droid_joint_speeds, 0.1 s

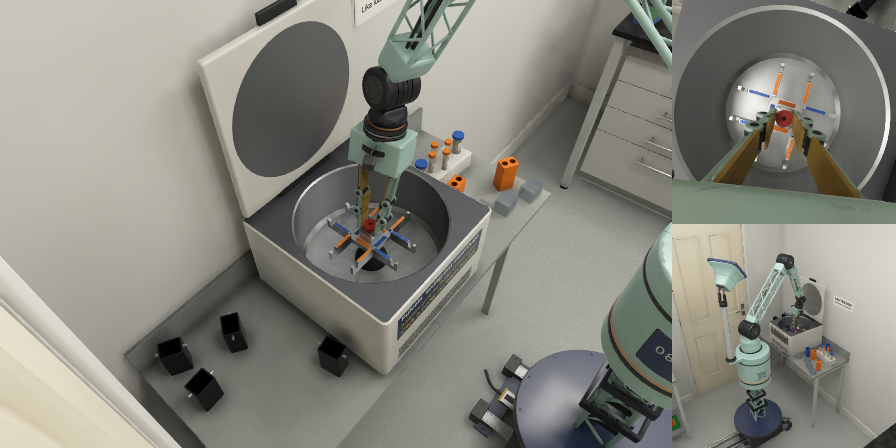R joints 76 41 115 30 25 68, 273 -664 237, 21 1 -98, 15 -99 2, 32. Torso joints 237. Base. Camera 875 -159 1167, -45 -46 -77, -66 74 -6

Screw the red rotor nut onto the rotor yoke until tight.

[-0.05, -0.08, 0.25, 0.43, -0.47, 1.13, 1.00, 0.000, 0.000, 0.000, 0.00]
